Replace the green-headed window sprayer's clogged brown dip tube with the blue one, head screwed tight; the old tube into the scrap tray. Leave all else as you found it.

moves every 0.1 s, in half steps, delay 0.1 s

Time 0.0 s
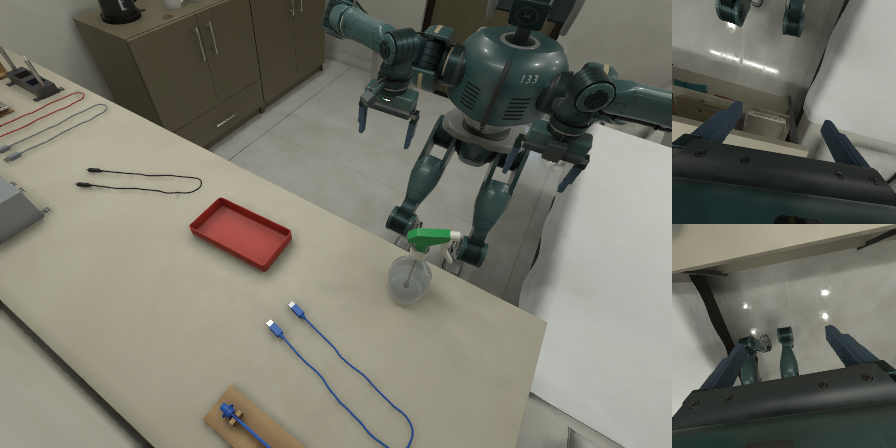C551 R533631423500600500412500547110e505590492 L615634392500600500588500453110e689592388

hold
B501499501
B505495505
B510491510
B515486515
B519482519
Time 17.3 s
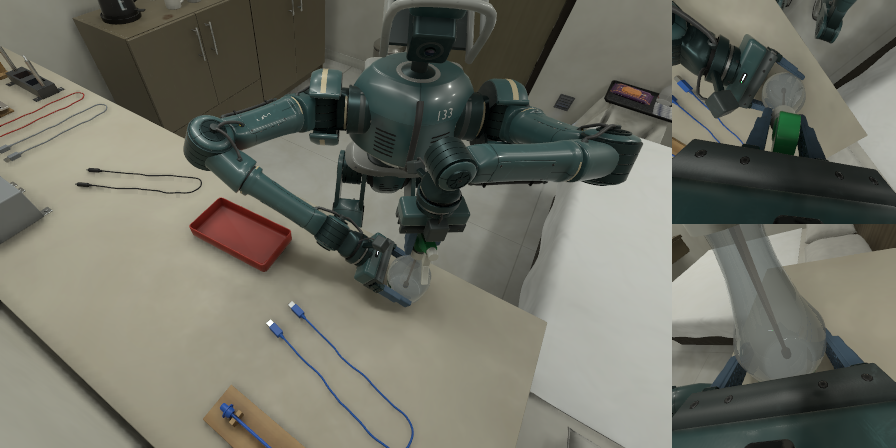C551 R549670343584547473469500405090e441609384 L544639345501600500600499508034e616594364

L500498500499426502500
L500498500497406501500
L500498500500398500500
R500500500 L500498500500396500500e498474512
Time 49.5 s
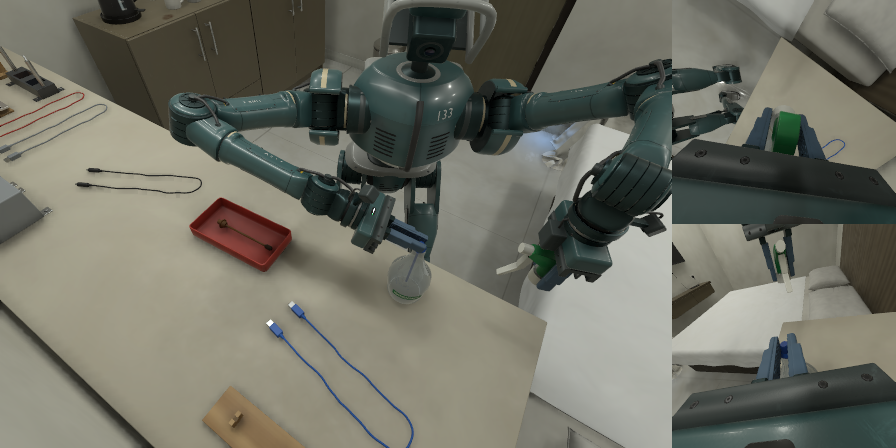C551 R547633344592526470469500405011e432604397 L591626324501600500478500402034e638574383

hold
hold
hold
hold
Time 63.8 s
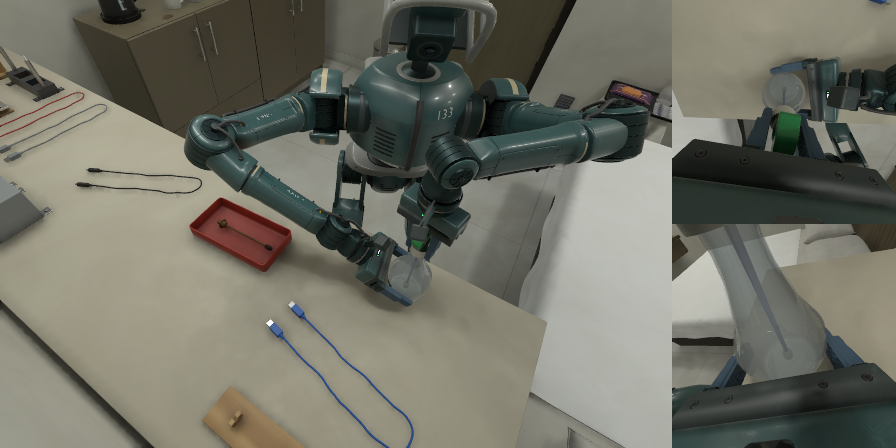C551 R550669344584547472469500405090e442608384 L544638345500600499433501575034e616585368

L502504501502606501500
L502504501502604501500
L500504500502604501500e500518492
L500504500503604499500
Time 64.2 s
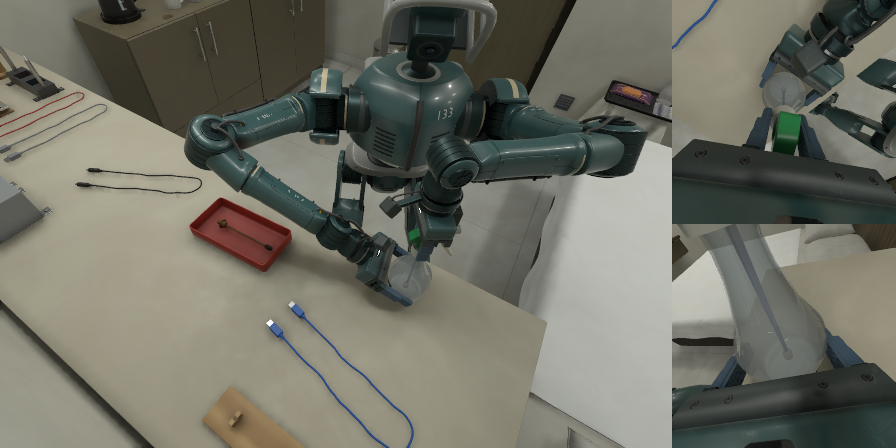C551 R550670344584547472469500405090e442608384 L544638345500600499506501600034e617591365

L500504500503604499500
L500504500502604501500
L502504501502604501500
L500504500503606499500
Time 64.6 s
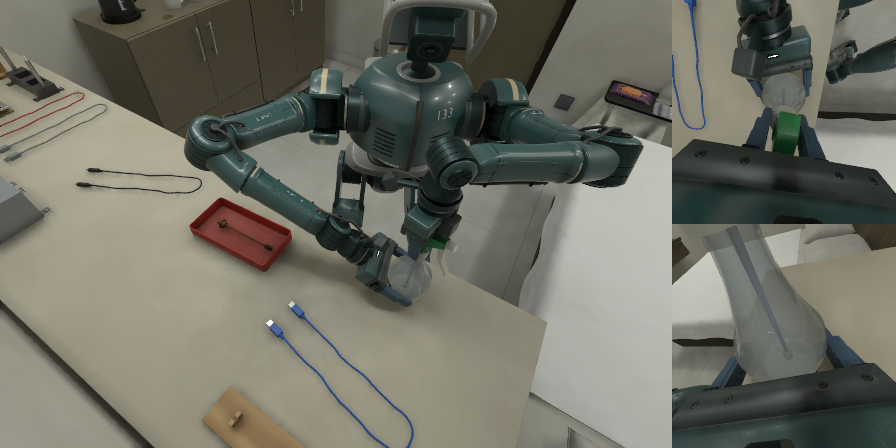C551 R550670344584546473469501405090e442609384 L544639345500600499575501566034e617595363

L500504500503604499500
L500504500503600499500e497514495
L500504500503582499500
L500504500503560499500
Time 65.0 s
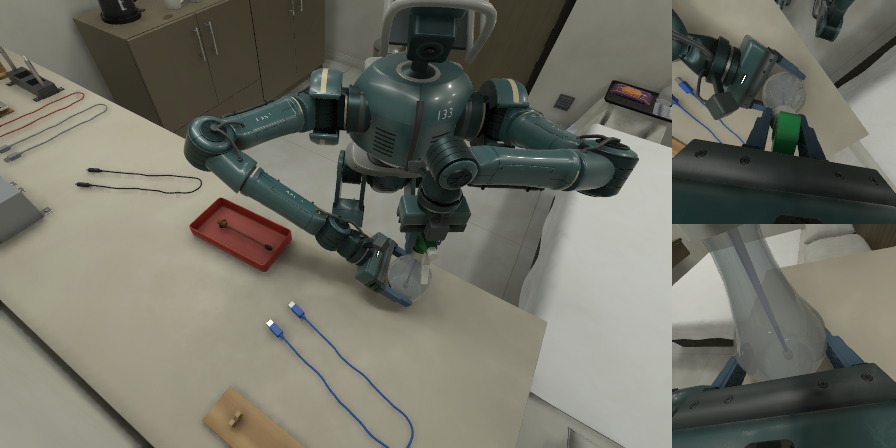C551 R550670343584546473469501405090e442609384 L544639345500600499600500497034e617599362

L500504500503532499500
hold
hold
R500500500497498501511 L500502500
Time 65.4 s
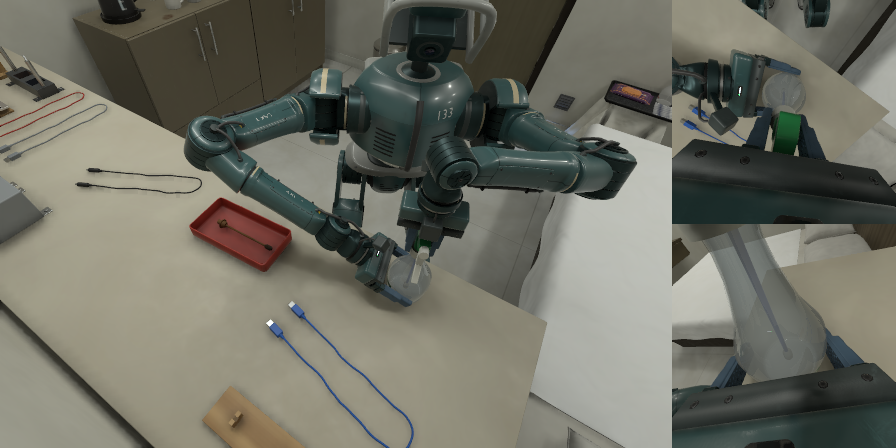C551 R550670344584546473469501405090e442609384 L544639345500600500597500477034e617600362

L500500500501492498500
L500500500500474500500
L500500500500454500500
L500500500500428500500
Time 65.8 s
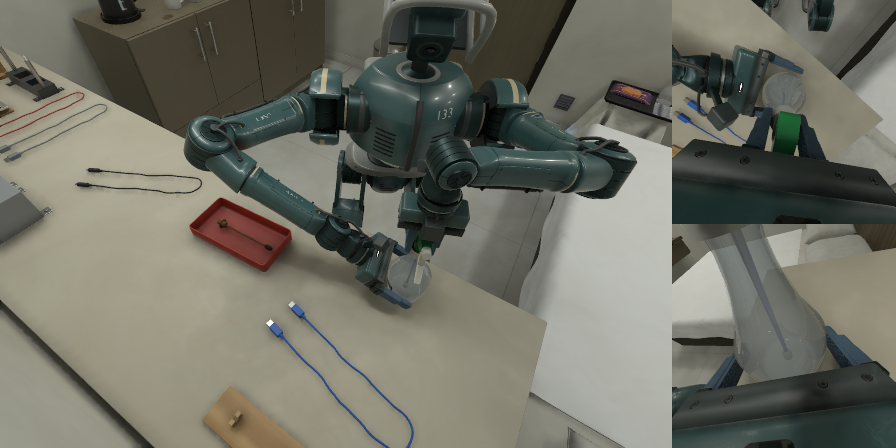C551 R550669344584546473469500405101e442609384 L544639345500600500599500490034e616600362

L500500500500408500500
L500500500500398500500e502480507
L502500501500396500500
L502500501500396500500
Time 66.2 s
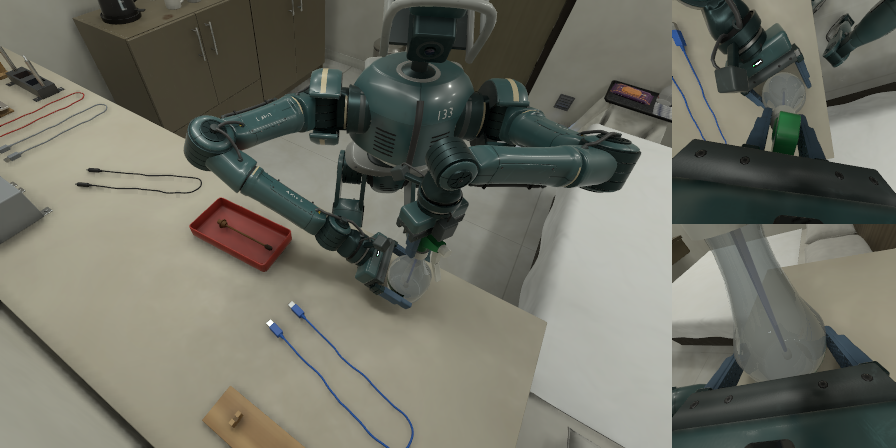C551 R550669344584546473469500405101e442609384 L544639345500600500583500556034e617597363

L500500500500396500500
L501500498500396500500e499476510
L500500500500396500500
L500500500500396500500
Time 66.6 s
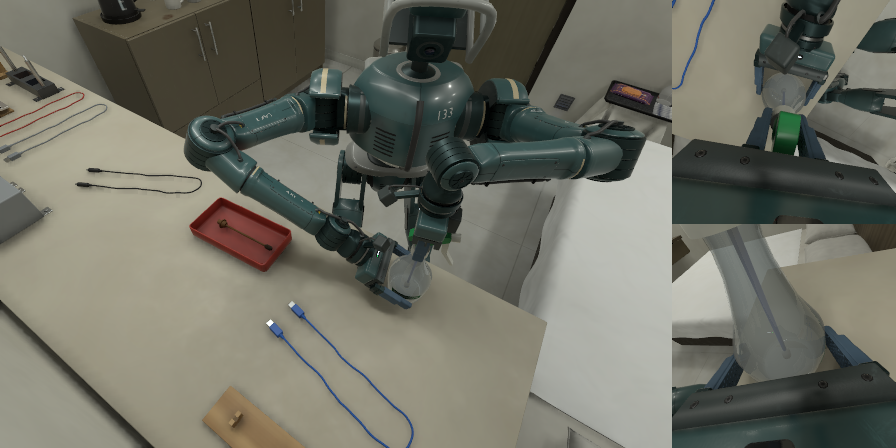C551 R550670343584546473469500405101e442609384 L544639345500600500519500598034e617592364

L500500500500396500500
L500500500500396500500
L499500502500398500500e496472513
L499500502500398500500
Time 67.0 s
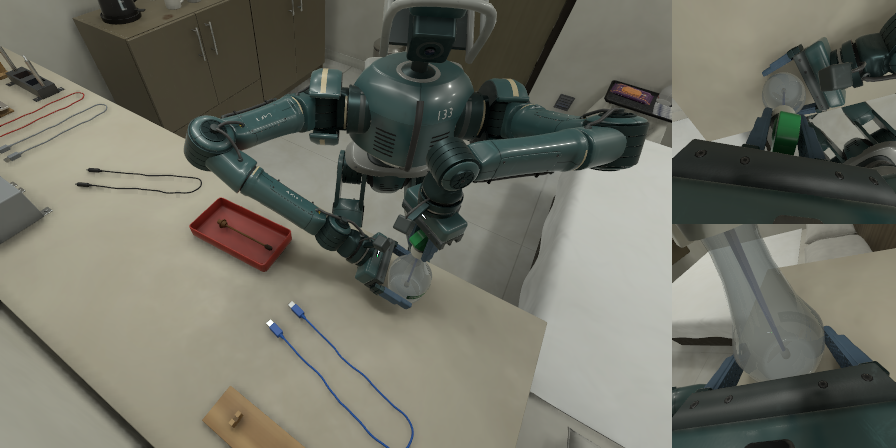C551 R550669344584546473469500405101e442609384 L544639345500600500444500583034e617588366

L500500500500396500500
L500500500500396500500
L500500500500396500500
L500500500500396500500
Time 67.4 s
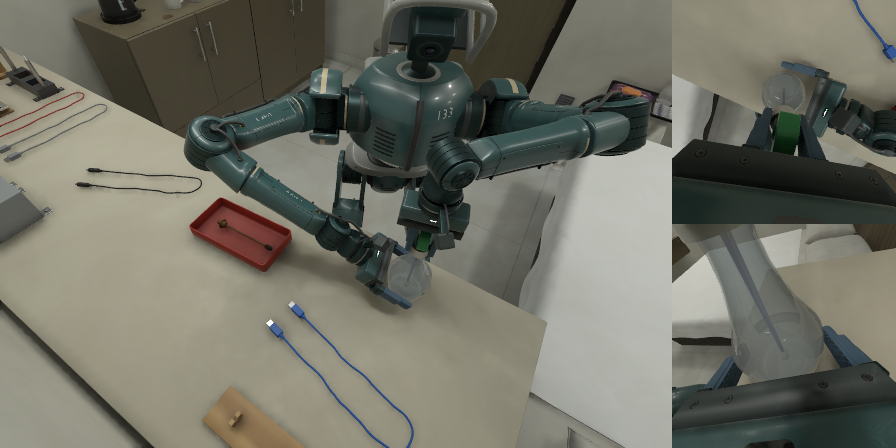C551 R550670343584546473469500405101e442609384 L544639345500600500402500520034e616583369

L500500500500396500500e490470520
L500500500498396499500
L500498500498396499500
L500500500500396500500
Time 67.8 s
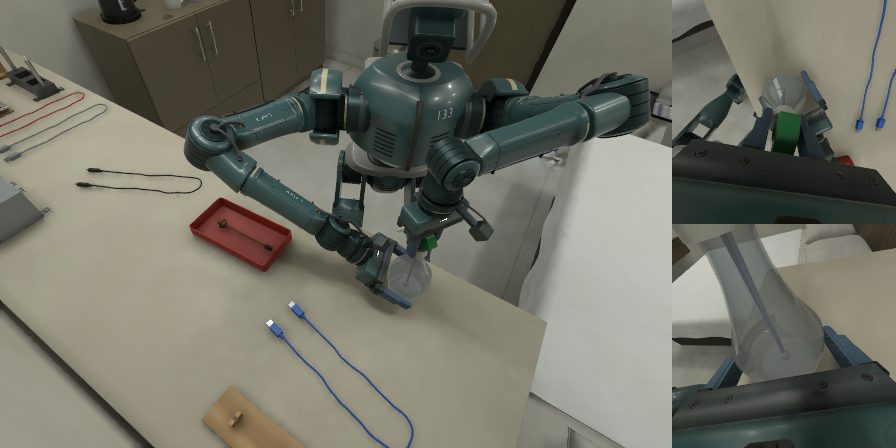C551 R550669344584546473469500405101e442609384 L544639345500600500417500445034e614576373

L500500500500400500500
L500500500500418500500
R500500500500500500485 L500500500500442500500
L501500498500470500500
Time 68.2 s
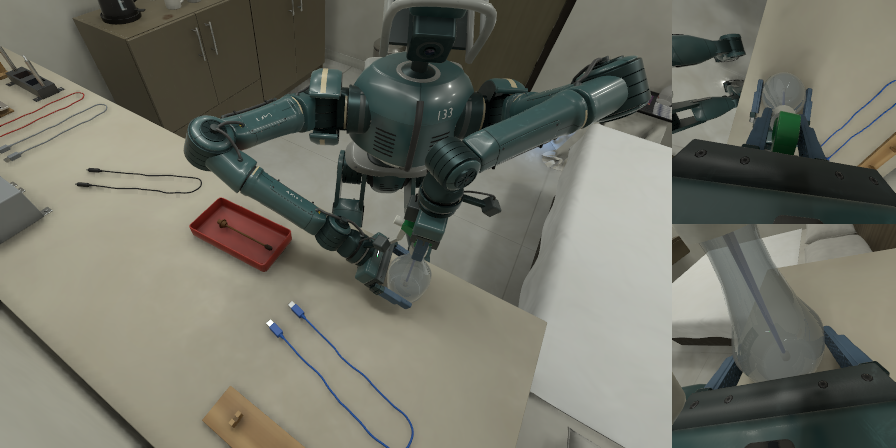C551 R550669344584546473469500405101e442609384 L544639345500600500469500405034e612572377

L501500498500496500500
L500500500500522500500
L500500500501546498500
L500502500501574498500
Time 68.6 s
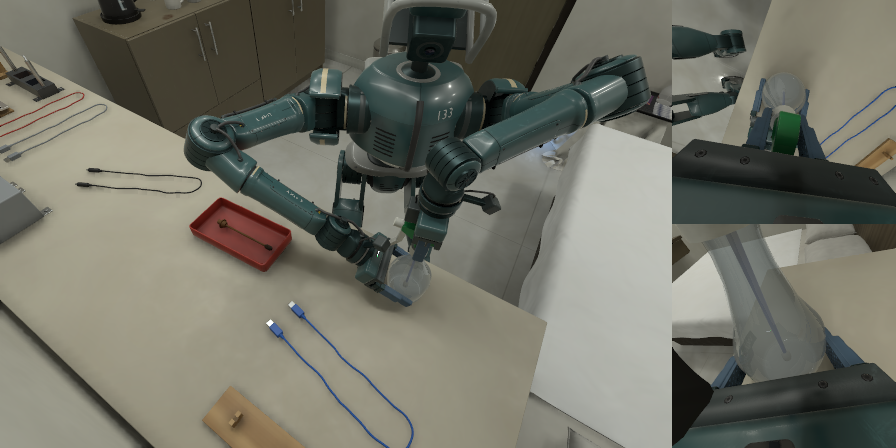C551 R550669344584546473469500405090e442609384 L544639345500600500466500406034e612571377

R500500500500500500495 L500504500500594500500
L502504501500604500500e512524483
L500504500500604500500
L500504500500604500500
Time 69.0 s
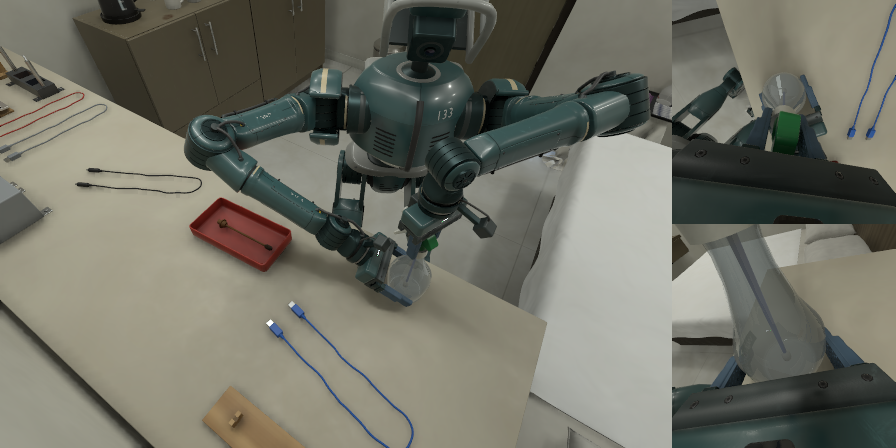C551 R550669344584547473469500405090e442609384 L544639345500600500413500450034e614576374

L500504500500606500500
L500504500500606500500
L500504500500604500500
L502504501500604500500e506522487
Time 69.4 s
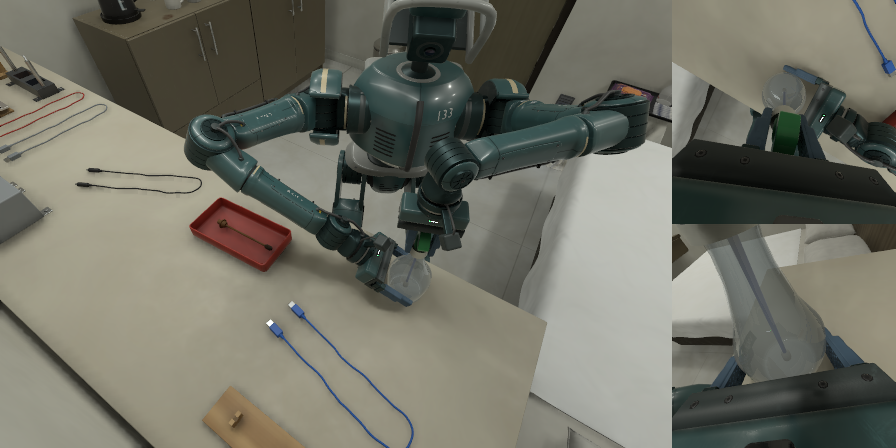C551 R550670344584547472469499405090e442608384 L544639345500600500404500527034e616582370

L502504501500606500500
L502504501500604500500
L500504500500604500500
L500504500501606498500
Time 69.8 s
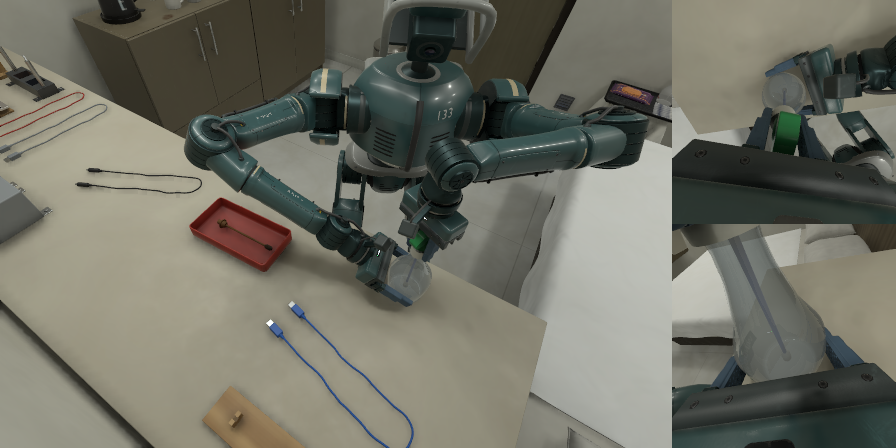C551 R550670344584547472469499405090e442608384 L544639345500600500451500587034e617587367

L502504501500606500500
L502504501500604500500e504516493
L502504501500602500500
L500504500501584498500
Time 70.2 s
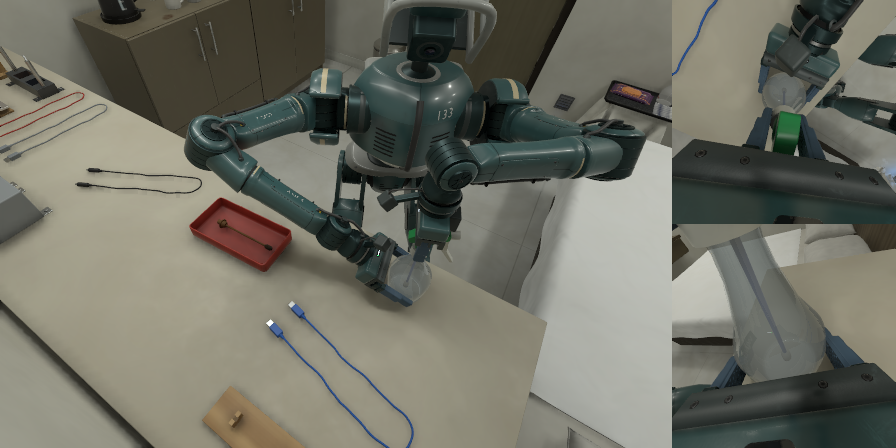C551 R550670344584547472469500405090e442609384 L544639345500600500527500596034e617592365

L501504498501560498500
L502504501501538498500
hold
L499502502
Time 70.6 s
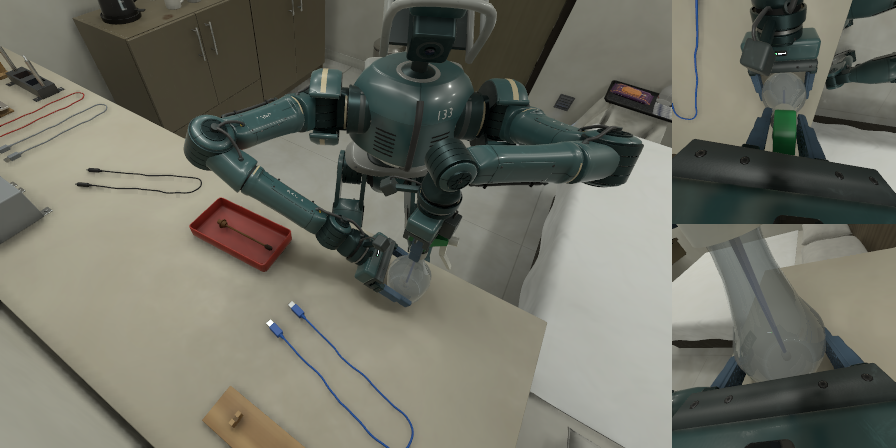C551 R550670343584546471467500406090e442608384 L544639345501600499559500581033e617594364

hold
hold
hold
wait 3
L499502502502522501500
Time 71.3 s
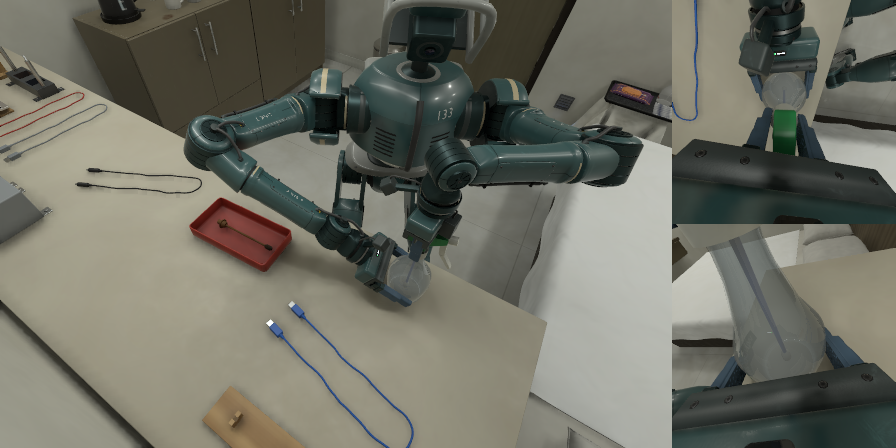C551 R550670343584546471468500405090e442609384 L544639345501600499559500581033e617594364

L499502502502538501500
R503498503 L499502502502546501500
R503498503 L499502502502546501500
L499504502502532501500
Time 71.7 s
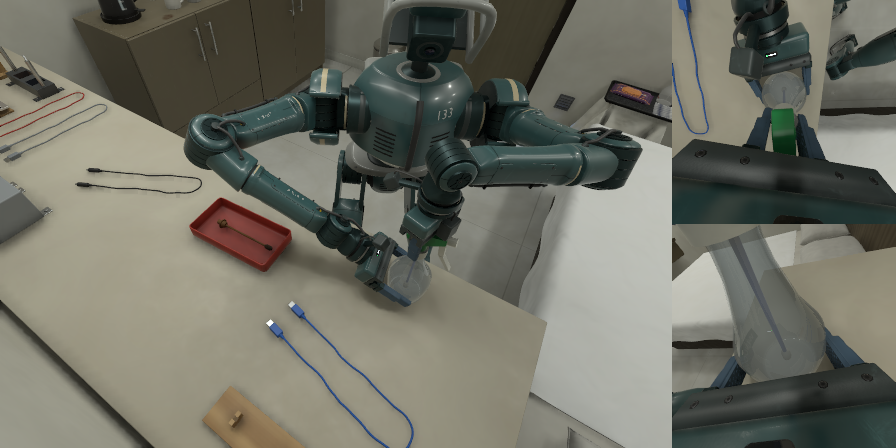C551 R550670343583546470466500406090e442608384 L544639345500600500575500566033e617596363

L499504502500518500500
R503498503500492500504
hold
hold
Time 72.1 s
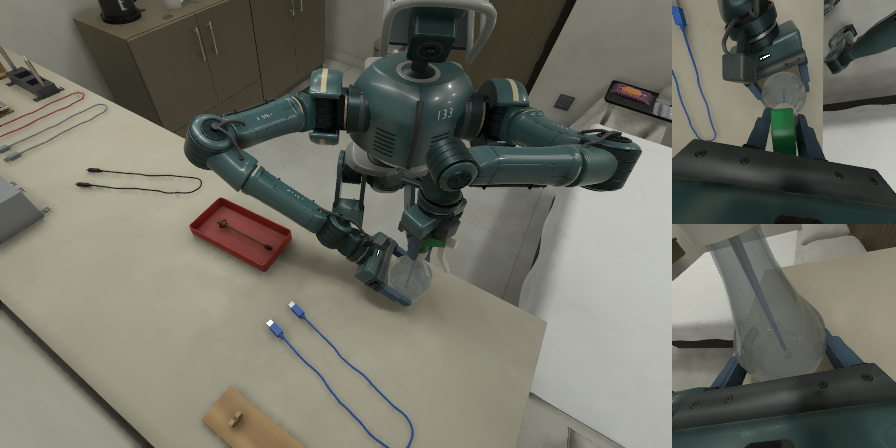C551 R550670344584546471467500406090e442608384 L545639345501600499580500559033e617596363

hold
hold
L497504501502506501514
hold
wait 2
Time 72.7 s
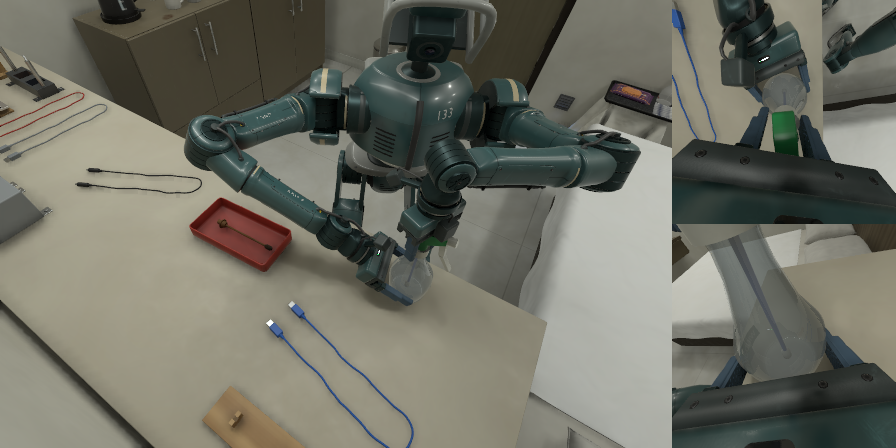C551 R550669344584546473469500405090e442608384 L544640345501600500581499558046e617597363

L500488500499502502520
L500470500
R498500499500502500520 L500444500
L500416500e486452519
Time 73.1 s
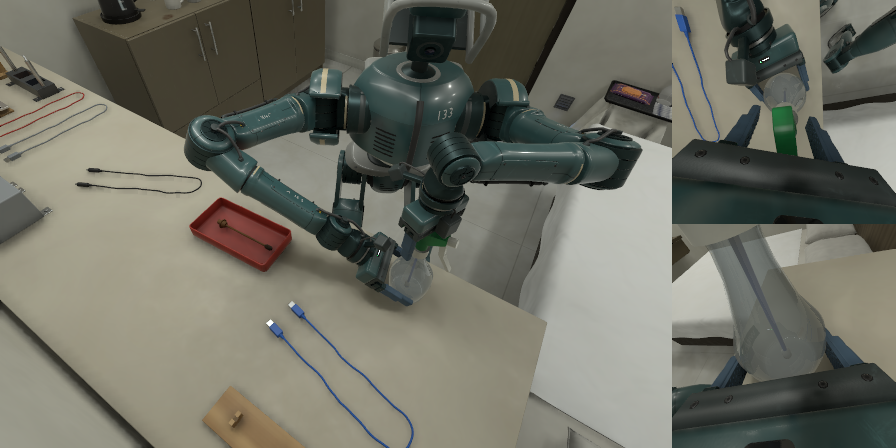C551 R550669344584546473469500405090e442609384 L544635345500600500582500557067e617596363

R500500500500500500500 L505400497e486432531
L515398492e490426539
R495498503 L539420481e510444535
R481494507 L571450468e539462531
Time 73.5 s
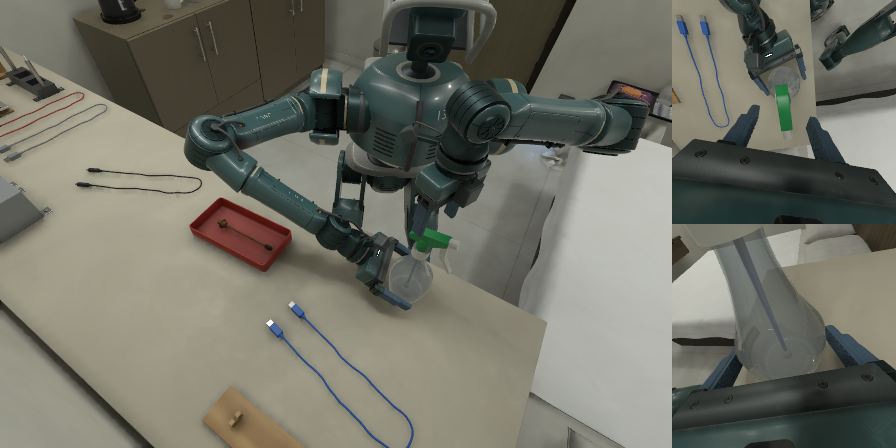C551 R550669344584546473469500405110e442609384 L547614344500600500582500557067e614583369

R463486511 L583476463e550482520
R443474520 L570486470e542494513
R430464524 L546492479e526492512
R427452525 L527494487e512490510
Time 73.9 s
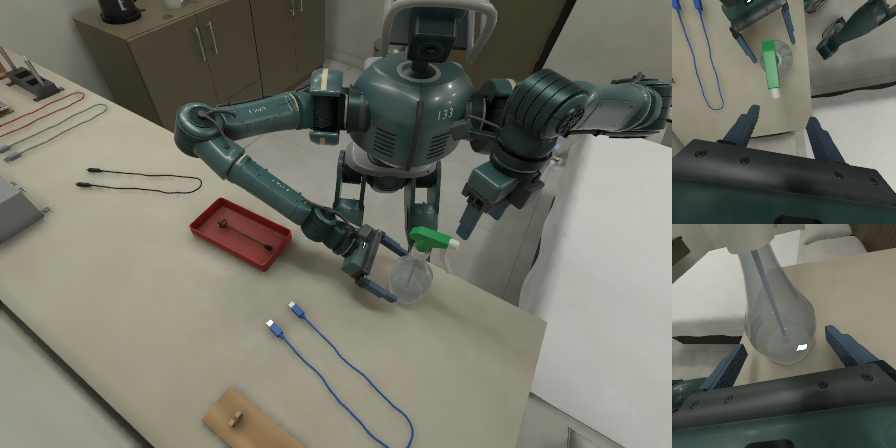C551 R540665347584547472469500405110e435607391 L562609337499600500582500557067e623578374

R432444523 L513496493e504492508
R439440521503500499500e457496585 L505500497
R450446518e465512573
R462460513e474518555
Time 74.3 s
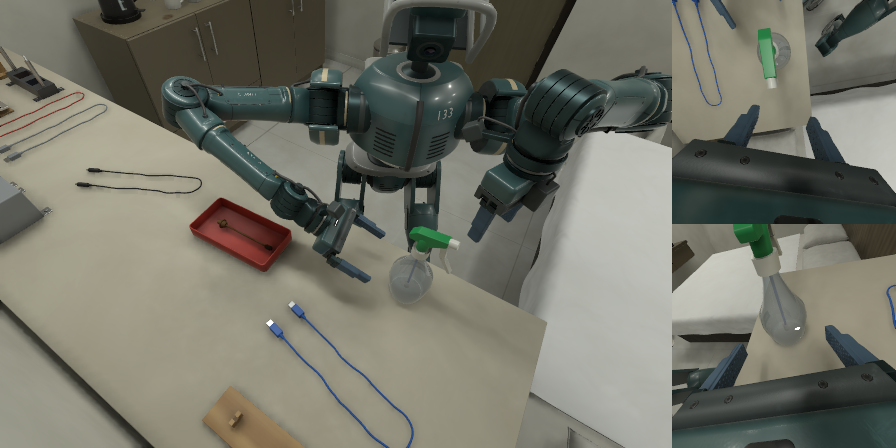C551 R525653352584547472469500405110e424604410 L565608336500600500582500557067e625576376

R477474507500498500500e483518534
R486486504e490512520
R493494502e495508509
hold
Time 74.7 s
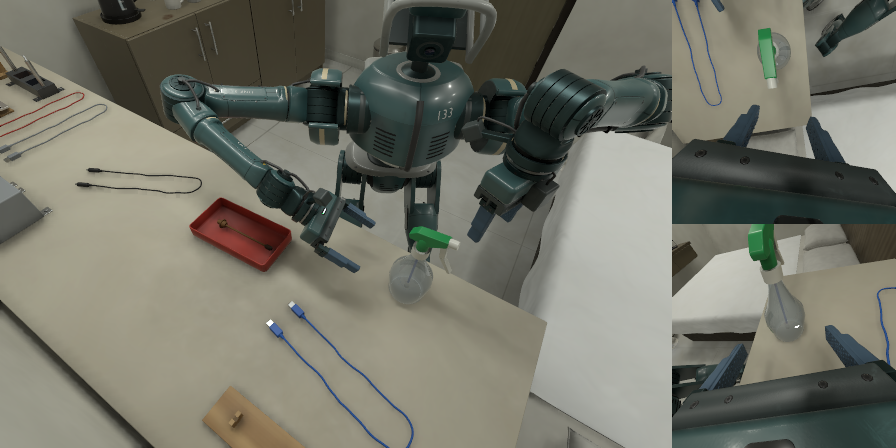C551 R520648353584547473469500405110e420607418 L565608336500600500582500557067e625576376

hold
hold
hold
hold
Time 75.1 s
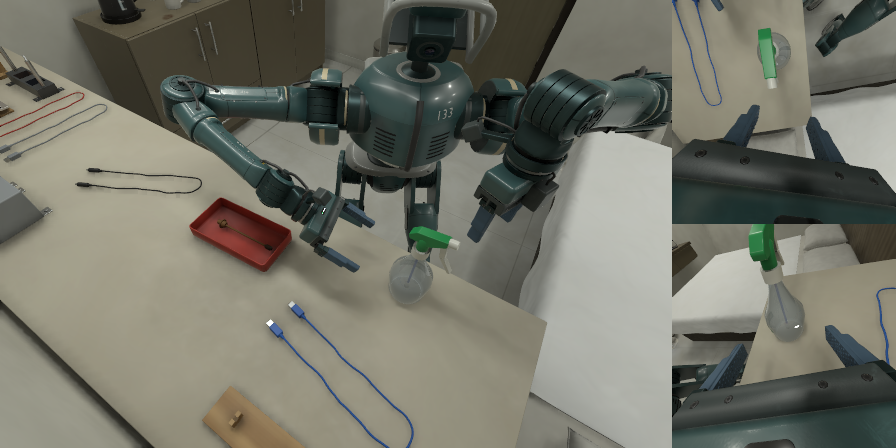C551 R520648353584547473469500405110e420608419 L565608336500600500582500557067e625576376

hold
hold
hold
hold
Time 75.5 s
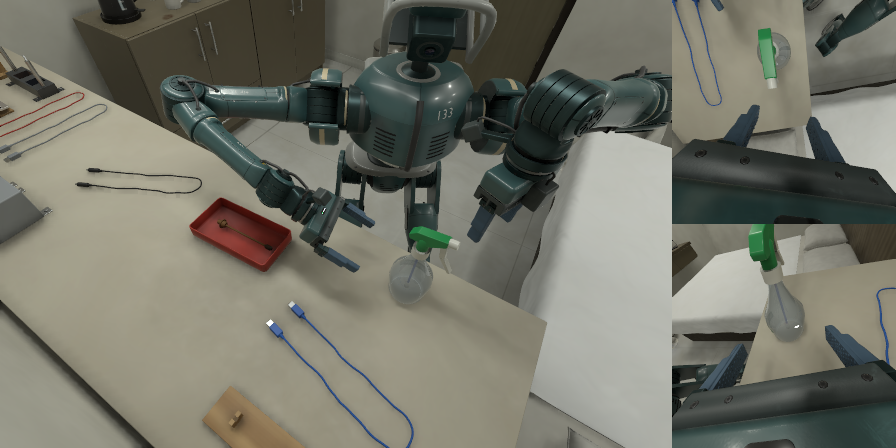C551 R520648353584547473469500405110e420608419 L565608336500600500582500557067e625576376

done
